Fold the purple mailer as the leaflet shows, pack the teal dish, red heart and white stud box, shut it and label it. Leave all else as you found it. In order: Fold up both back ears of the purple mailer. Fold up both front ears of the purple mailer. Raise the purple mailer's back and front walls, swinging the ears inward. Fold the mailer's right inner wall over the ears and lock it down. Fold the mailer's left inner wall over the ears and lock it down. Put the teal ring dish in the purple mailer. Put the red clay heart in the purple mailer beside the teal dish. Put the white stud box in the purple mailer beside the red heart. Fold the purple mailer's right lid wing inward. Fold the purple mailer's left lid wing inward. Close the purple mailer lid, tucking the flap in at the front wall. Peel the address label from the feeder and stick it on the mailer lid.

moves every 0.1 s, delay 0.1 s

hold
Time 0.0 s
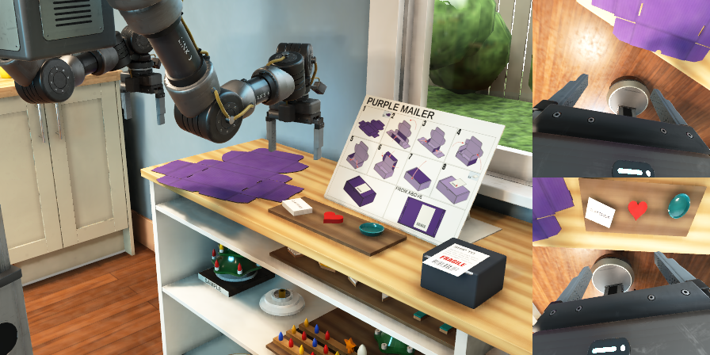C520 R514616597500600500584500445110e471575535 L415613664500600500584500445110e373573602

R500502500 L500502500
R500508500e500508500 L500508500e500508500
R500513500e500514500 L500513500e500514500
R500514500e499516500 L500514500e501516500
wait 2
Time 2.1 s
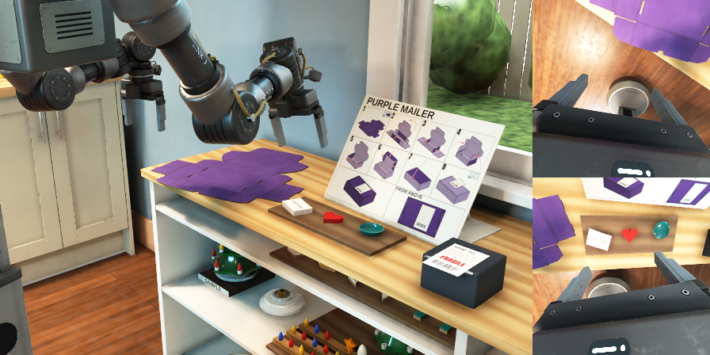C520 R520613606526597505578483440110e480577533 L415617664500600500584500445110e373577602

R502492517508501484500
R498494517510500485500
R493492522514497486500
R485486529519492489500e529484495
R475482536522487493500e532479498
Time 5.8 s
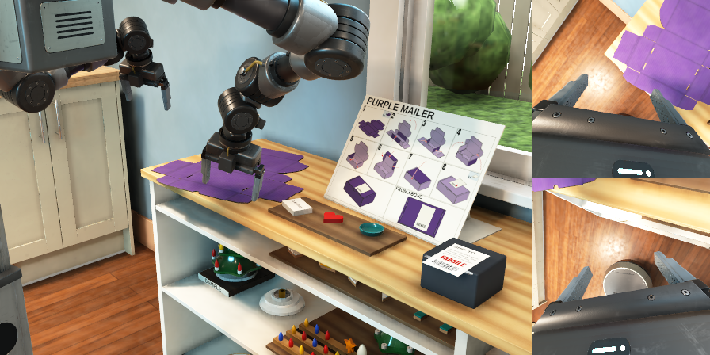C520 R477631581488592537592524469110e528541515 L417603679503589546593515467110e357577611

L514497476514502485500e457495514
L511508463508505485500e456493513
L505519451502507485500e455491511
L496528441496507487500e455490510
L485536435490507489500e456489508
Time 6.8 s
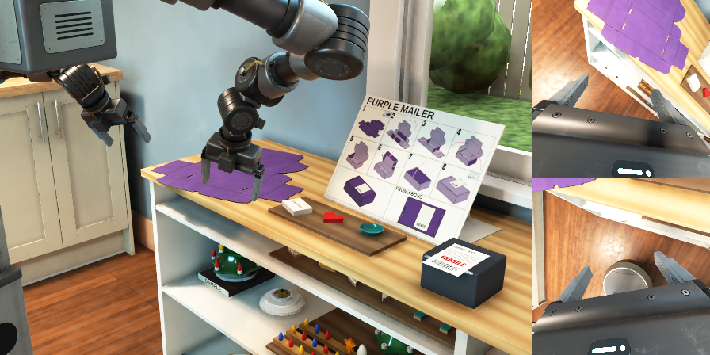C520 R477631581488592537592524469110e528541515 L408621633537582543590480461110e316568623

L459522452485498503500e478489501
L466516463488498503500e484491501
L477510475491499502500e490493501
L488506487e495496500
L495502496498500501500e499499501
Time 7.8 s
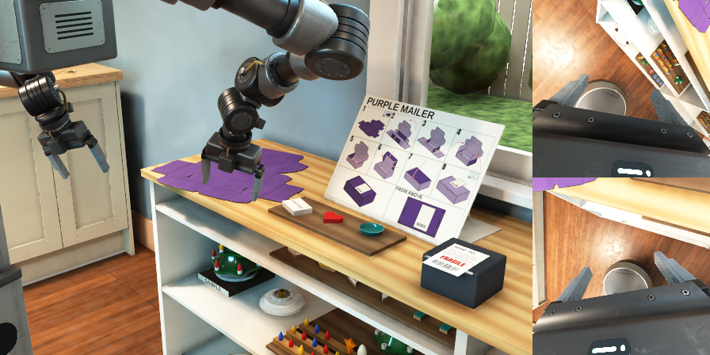C520 R477631581488592537592524469110e528541515 L388631611532592522592476469110e306563624

B500500517
B500500532
R499500501 L498500501 B500500545
B500500556
R498500501 B500500565
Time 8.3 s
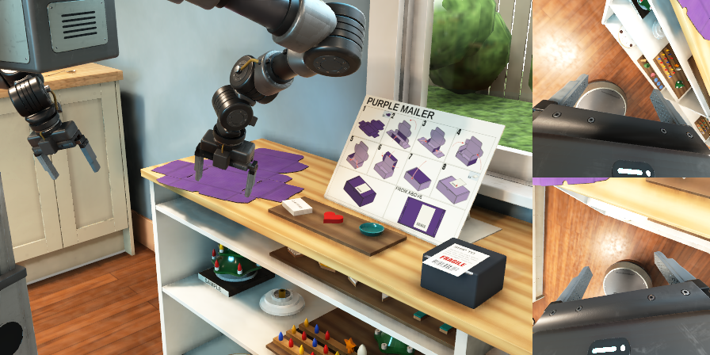C520 R471631588485592536594525477110e527541527 L380631611530592524594476476110e297563617

B500500572
R499500500 B500500575
B500500576
B500500572
B500500568
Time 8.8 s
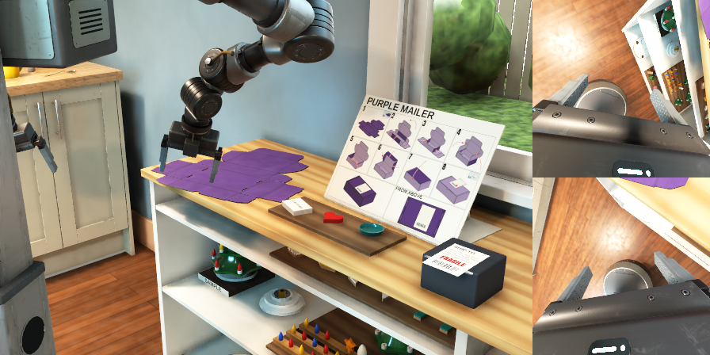C520 R447631609476592531597524502110e517541564 L353631607522592531597476501110e271563591

B500500560
B500500550
B500500537
R502500500 B500500524
hold
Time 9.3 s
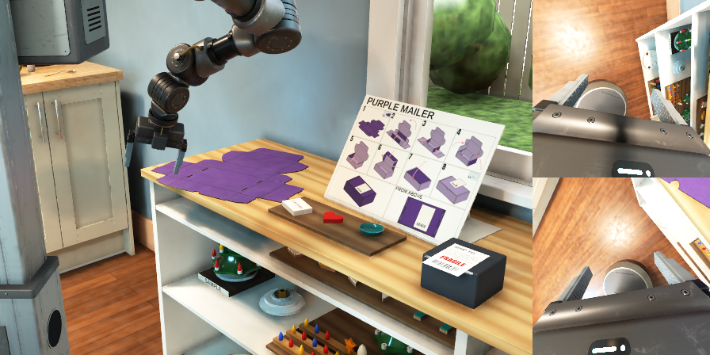C520 R425631620471592525595524522110e503541591 L333631599516592535595476521110e257563567

R502500500 L502500500 B505500501
B515500499
R501500501 B526500499
B537500500
R499502504 B545500500
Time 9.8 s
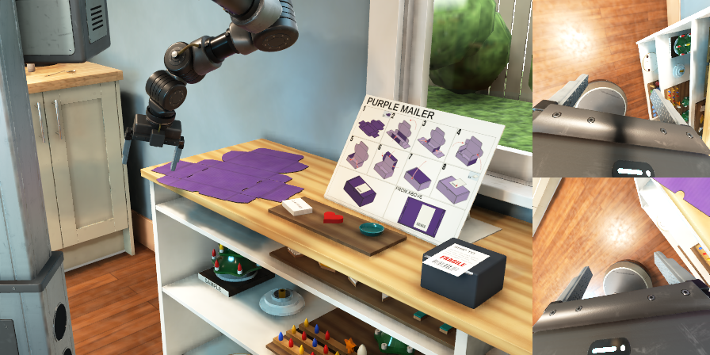C520 R424631625470592525594524523110e502541598 L332631603515592536594476523110e256563570

B553500500
B560500499
B564500499
L500500501 B568500500
B568500500
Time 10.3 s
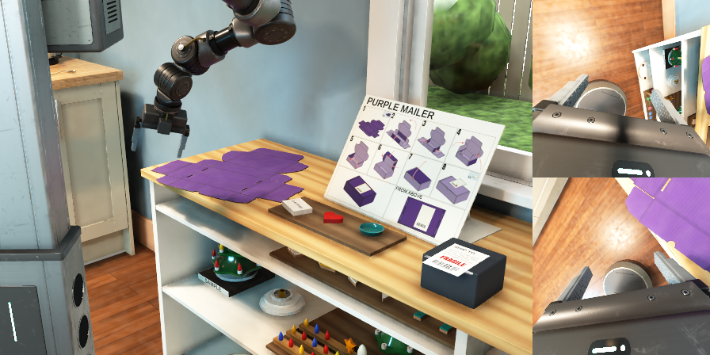C520 R424631655470592525594524523110e502541627 L333631633515592536594476523110e256563600

B568500500
B566500500
B562500500
B556500499
B548500499
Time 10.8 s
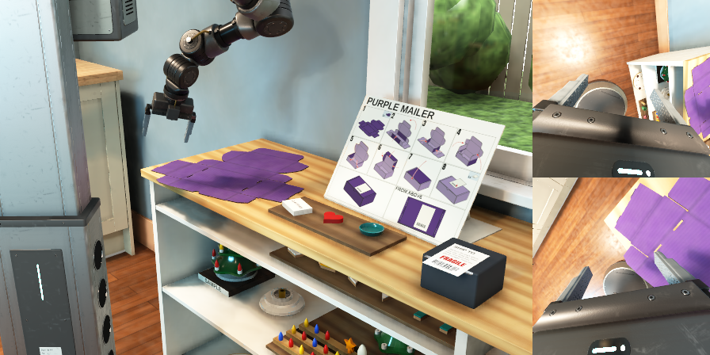C520 R424631691470592525594524523110e502541663 L333631669515592535594476523110e257563635

B540500500
B530500500
B520500500
B509500500
B502500496
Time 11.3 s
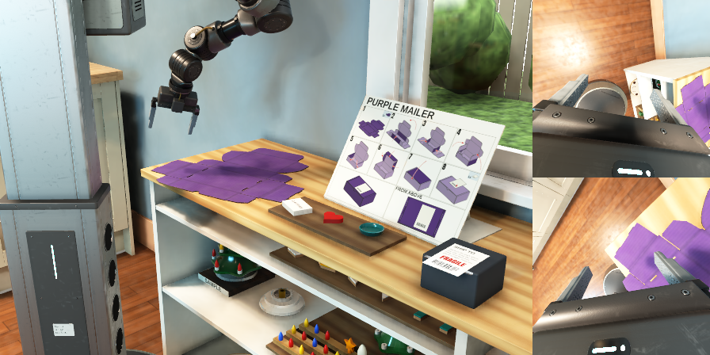C520 R424631711470592524594525523110e503541682 L333631689515592535594476523110e257563655

B500500487
B500500475
L501500501 B500500463
R502501501 B500500453
B500500445
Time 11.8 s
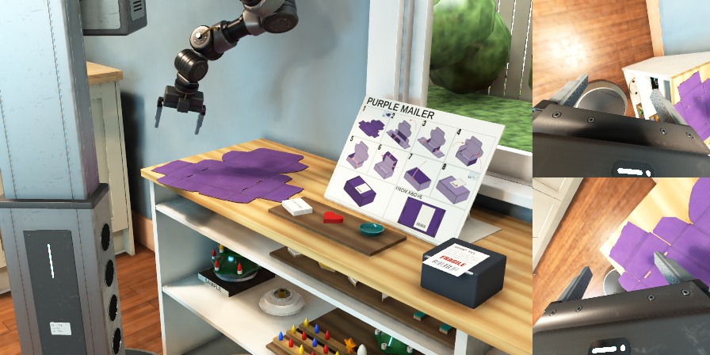C520 R431631708472592527596524517110e508541675 L339631692517592534596476517110e261563664

B500500437
L501499499 B500500431
R501500499 B500500426
B500500422
R501500500 B500500419
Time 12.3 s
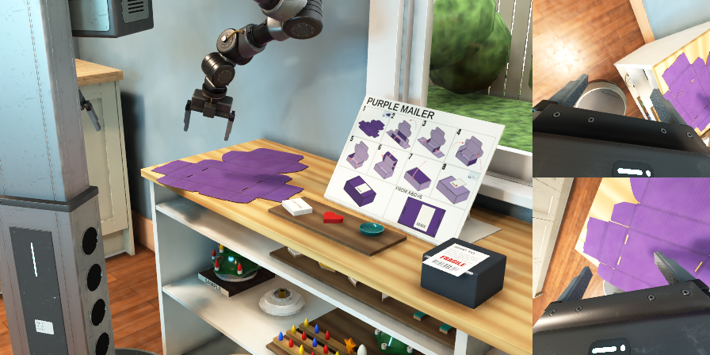C520 R456631693479592533597524494110e522541643 L362631700525592529597476494110e280563691

R500499500500501500500 B500500419
R500499499 L500500499 B500500421
B500500424
B500500429
B500500435
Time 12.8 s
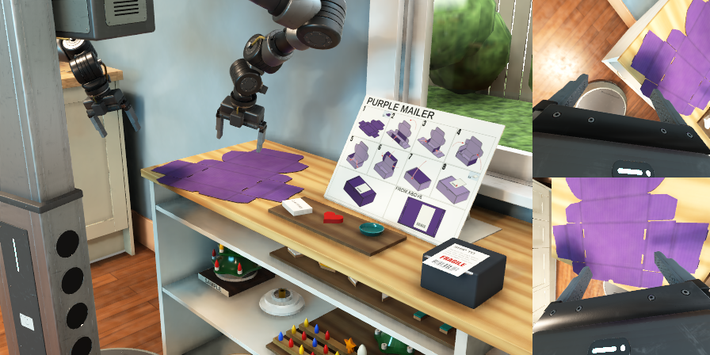C520 R480631667490592537590524465110e529541600 L393631701532592521591476466110e311563717

R499500501 B500500442
B500500450
L499500500 B500500460
B500500471
R499500501 B500500483
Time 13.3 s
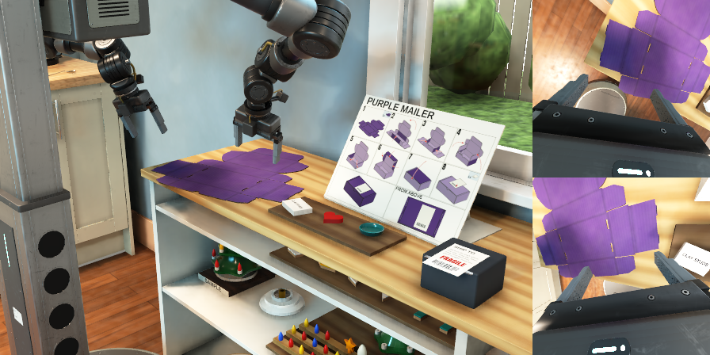C520 R492631646497592539582524448110e526541571 L413631697536592514582476448110e336563729

R499500502499499500500 L498500501 B500500493
hold
hold
hold
hold
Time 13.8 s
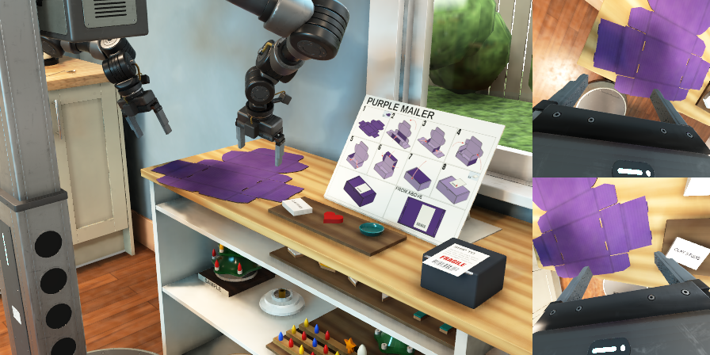C520 R493631644498592538580524445110e525541567 L415631696536592513580476445110e340563731

R503502504501500500460 L503502504501500500460
R507504511501500499460 L507504511502500499460
R515509522502501498460 L515509523503499499460
R521513532503502496460 L522513533504499498460
R525516537504502496460 L527515539505499498460
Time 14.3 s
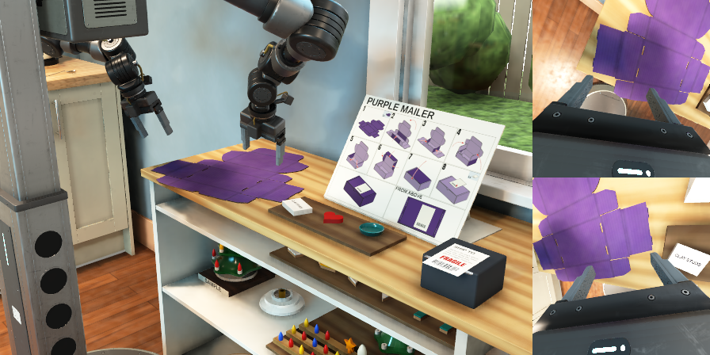C520 R496633647500592539580524446090e524542569 L418633700537592515580477445088e339563730

R526516538504502496460e491508524 L528516540506499498460e510500503
R527516538505502496460e491508526 L528515540506499498460
R526515537505502495460e489508527 L526515539506500498460
R523513533504501496465 L523513534505500498470
R518510527503501497500 L518510527504499498500
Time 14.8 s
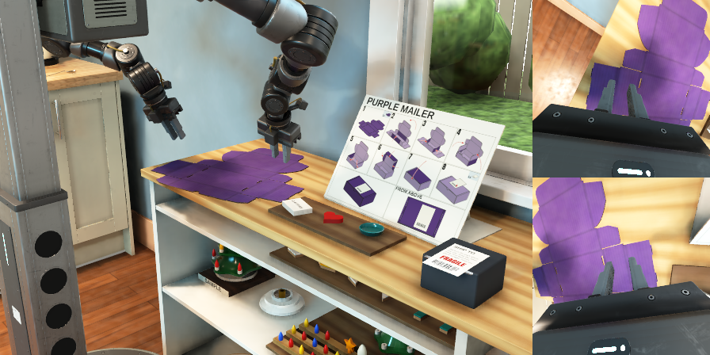C520 R509641665507589545580522444020e520547581 L432641719539589523580479444016e345563731

R510506515502501498500 L511506516
hold
R501500500
hold
hold
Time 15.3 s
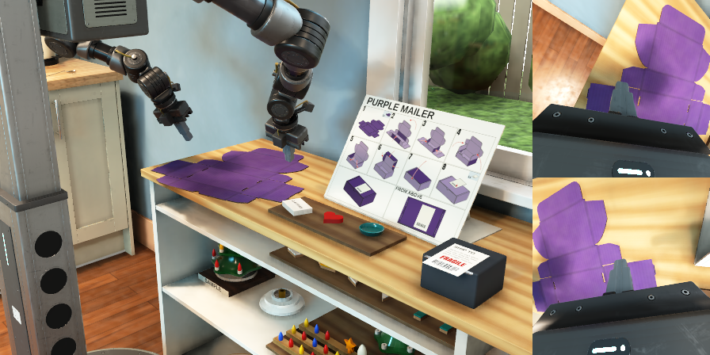C520 R514644672510587548580521444000e517549586 L437644726541587527580479444000e348564731

hold
R502516504496500497500 L503516503501501505500
R504532508492499495500 L506532507502501509500
R505543511489499493500 L508542509502501512500
R507541511489499493500 L507541510502500512500e539512487
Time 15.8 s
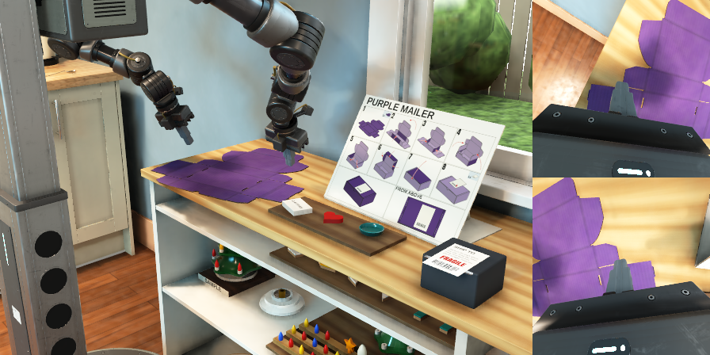C520 R515649673513589544581516444000e514552592 L438649727536589528581485443000e352566729

R503532508490500493500 L506531506502500511500
R500519504493500494500 L504519502502500509500
R495508499495500497500 L502508495501500506500
R490503495496501500500 L501503491499501504500
R484502488495505503500e500499501 L502501493496505504500
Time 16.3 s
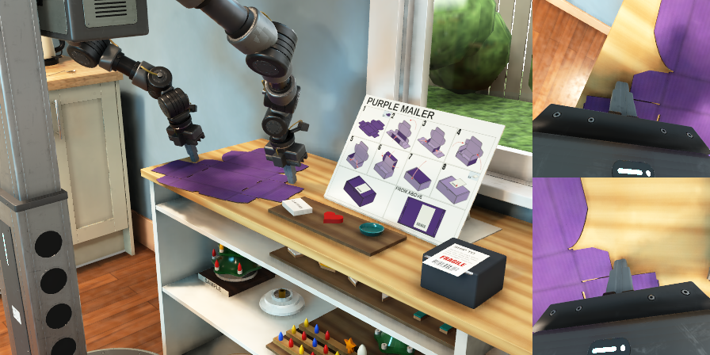C520 R516662677521593530582500443000e501557607 L441662729522593530582500443000e366570723

R480502480493509505500e503500497 L502502497493509505500
R478502474492511506500e503501494 L503502501492512506500
R478502474492512507500e501503495 L504502503492512506500
R477502475492512508500 L505502504492512507500
R478501477492512508500 L505502505492511507500
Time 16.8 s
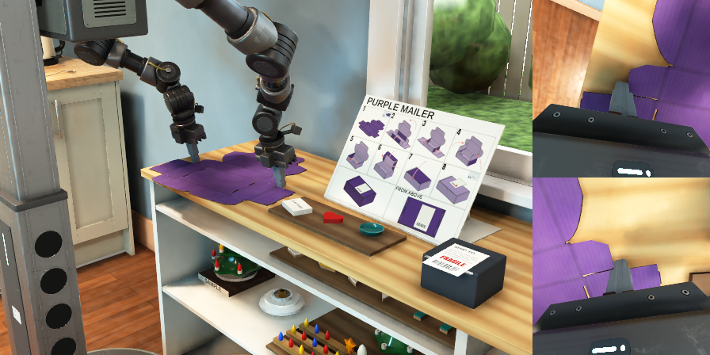C520 R507663668517597519574500432000e502558605 L441663728516597519573501432000e372568724

R487499485494508506500 L505499505494508505500
R498497495496504504500 L503497507
R508497502497501503500 L504496510498501502500
R512497506 L505498512
R509501505 L506501508499500501500
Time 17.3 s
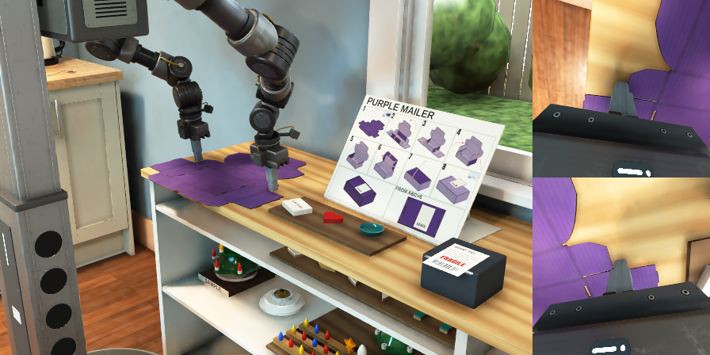C520 R502662662511599509565500424000e501558605 L443662730511599509565500424000e380565724

R504504504500500501500 L504505503
R497505504 L505504496
R493502507 L506502493
R492501508 L506501492
R492500508500500500500 L506500494
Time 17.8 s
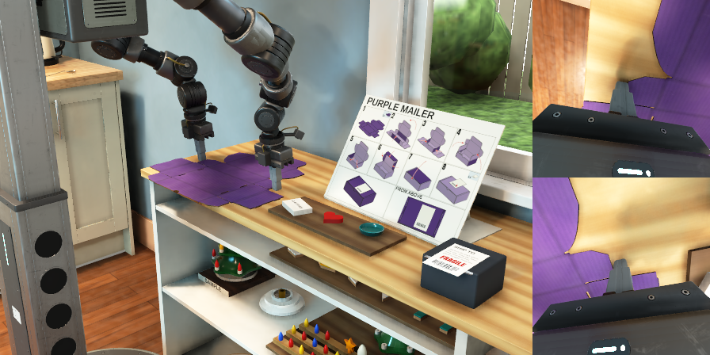C520 R505663664509599508565500424000e499558609 L446663732509599508565500424000e384565723

R494496506 L505496495
R494490507 L506490494
R492479510 L509480490
R490473511 L510474489
R495483504 L504483496
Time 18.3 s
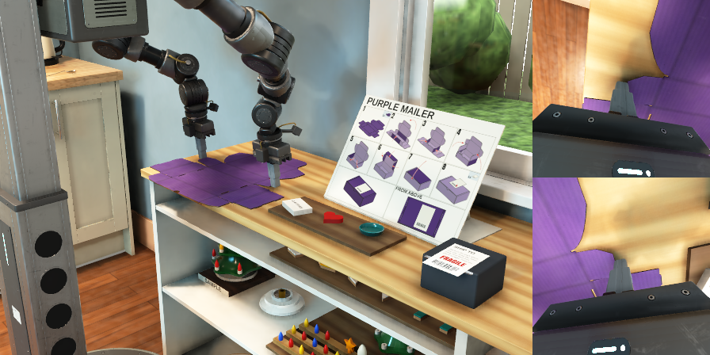C520 R504660666510599506565498424000e500557610 L446660731508599510566502425000e384564723

R504500494 L495499506
R509516490 L491516511
R508521493 L493521509
R503519497 L497519502
R501513499 L498512500
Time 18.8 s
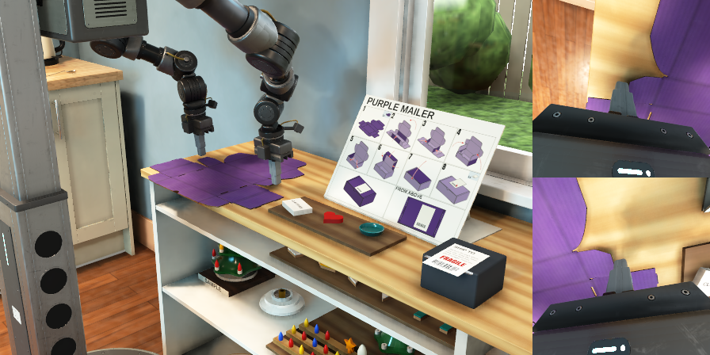C520 R505660664509599507565500424000e501557607 L445660733509599508565500424000e382564724

L500506499
Le503498501
L500501500
R500501500
hold
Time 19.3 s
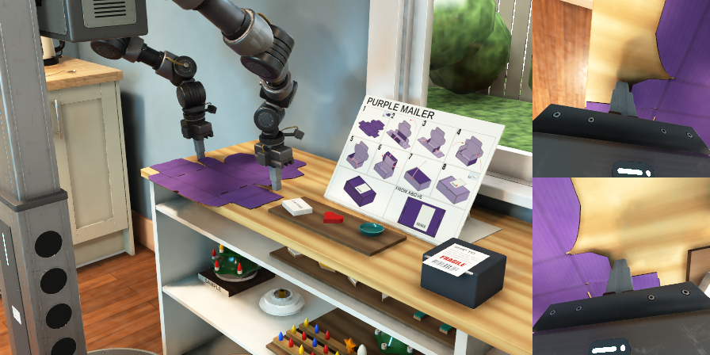C520 R505663664509599508566500424000e499559608 L445663733509599508565500424000e384564723

R497500501e500498503 L502500497
R492499504 L504499492
R489494507501500499500 L506494489
R491486507502500498500 L506486490502500498500
R491479510504500497500 L508479489503500496500
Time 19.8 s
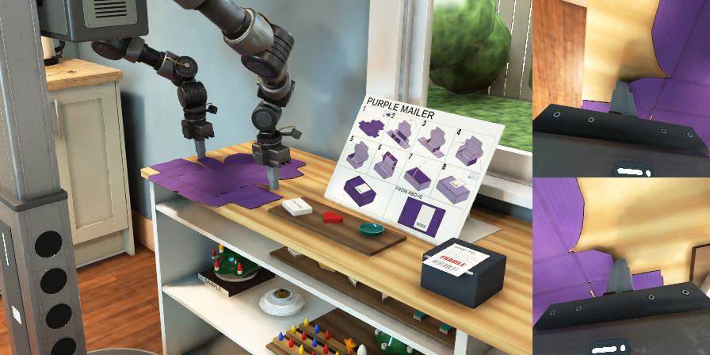C520 R503663665510599507565499424000e499558609 L446663731509599509565501424000e384565723

R488476513505500496500 L511476486504500494500
R484477517507500496500 L515478482503501493500
R481480521509500499500 L518482479500501492500
R479487523510500503500e503499497 L520488477496501491500
R481493522511500507500e503501495 L521492479492500490500
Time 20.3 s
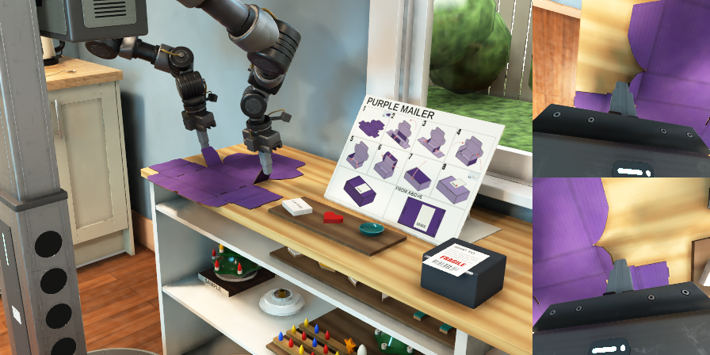C520 R497652671515598516566502424000e503556606 L451652724518597514565499424000e379565725

R481499521511500509500e501504493 L519498480490500490500
R481505520511500510500e498508493 L518505480489500490500
R483510518510500509500 L517510482490500491500
R486515515509500508500 L515515485491500491500
R489518512508500507500 L511518488493500493500
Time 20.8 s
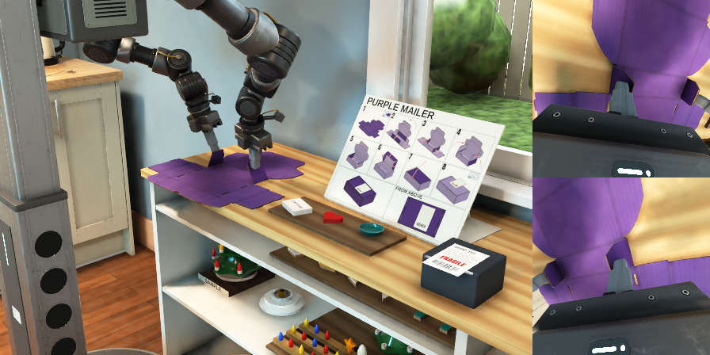C520 R489652681503595532564523426000e502558604 L460652715532595499564477426000e377568723

R492519508506500505500 L507519492495500495500
R496516505504500503500 L504517494497500497500
R498512502 L502512496498500498500
R499508501 L501507498
L500503500
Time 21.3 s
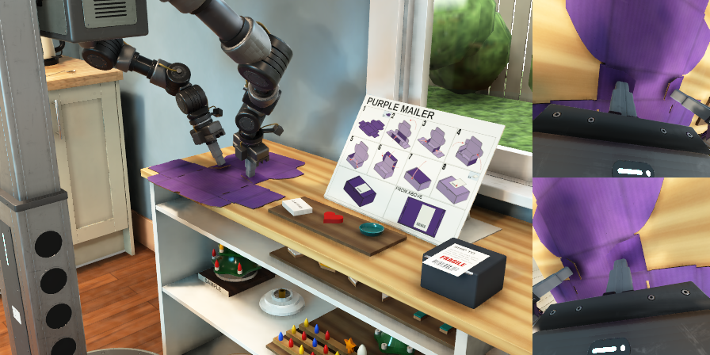C520 R485660685496591541562534429000e497563604 L463660710540591491562466429000e378571718

R499503500 L500503500
hold
R500498499 L499497501
R502487497 L497487503e494494509
R505474492501500499500 L492473506501500499500e483490516
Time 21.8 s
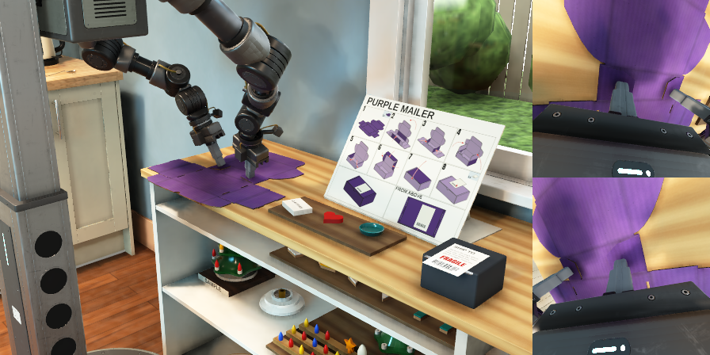C520 R485660685496591541562534429000e497564604 L463660710540591491562466429000e378572718

R507462483502501497500 L484462508503499497500e469489521
R505459473503502496500 L474459507504498497500
R502461464502502496500e531486462 L464462505504498498500
R497472457500501497500 L458471501504499500500
R492484453497500497500 L452484496503500502500
